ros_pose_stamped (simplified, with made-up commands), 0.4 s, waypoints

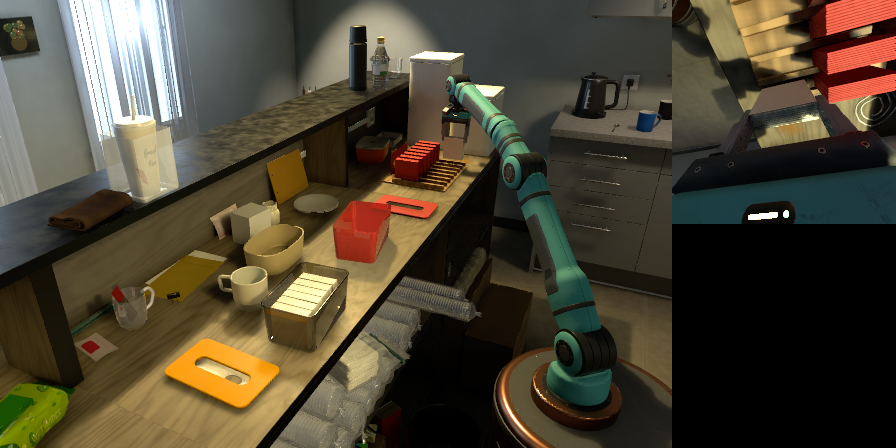R 459 -846 132, 0 0 -100, 95 -30 0, 84. Base. Camera 553 1386 774, 17 -89 -43, -98 -18 -2
pose: {position: {x: 0.4591, y: -0.8456, z: 0.1321}, orientation: {x: -0.807, y: -0.591, z: 0.001, w: 0.001}}
gripper: {position: 0.0837}
base: {forward: 0.0000, left: 0.0000, turn_left: 0.000}

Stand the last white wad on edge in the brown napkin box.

pose: {position: {x: 0.5038, y: -0.7038, z: 0.2029}, orientation: {x: -0.807, y: -0.591, z: 0.001, w: -0.001}}
gripper: {position: 0.0835}
base: {forward: 0.0000, left: 0.0001, turn_left: 0.000}
